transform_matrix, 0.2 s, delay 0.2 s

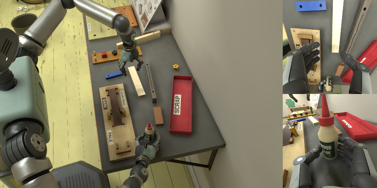R 537 -121 35, 48 84 -26, 86 -50 -1, 36, tips 0 -28 145, 23 25 146, 0 26 147, -23 26 147. L 560 231 155, 0 0 -100, 99 -11 0, 55, tips 0 37 145, 23 -36 147, 0 -36 147, -23 -36 147. Base. Camera 340 -758 1132, 17 63 -76, 95 -31 -5
right matrix: 0.134 0.865 0.484 0.537 0.217 -0.502 0.837 -0.121 0.967 -0.007 -0.255 0.035; gripper: 0.036; thumb: 0.000 -0.028 0.145; index: 0.023 0.025 0.146; middle: 0.000 0.026 0.147; ring: -0.023 0.026 0.147
left matrix: 0.106 0.994 -0.004 0.560 0.994 -0.106 0.001 0.231 0.001 -0.004 -1.000 0.155; gripper: 0.055; thumb: 0.000 0.037 0.145; index: 0.023 -0.036 0.147; middle: 0.000 -0.036 0.147; ring: -0.023 -0.036 0.147
base: 0.000 0.000 0.000

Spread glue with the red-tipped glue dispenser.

right matrix: 0.077 0.876 0.476 0.536 0.243 -0.480 0.843 -0.118 0.967 0.051 -0.250 0.084; gripper: 0.021; thumb: 0.000 -0.010 0.139; index: 0.023 0.017 0.144; middle: 0.000 0.017 0.144; ring: -0.023 0.017 0.144
left matrix: 0.106 0.994 -0.004 0.560 0.994 -0.106 0.001 0.230 0.001 -0.005 -1.000 0.155; gripper: 0.056; thumb: 0.000 0.038 0.145
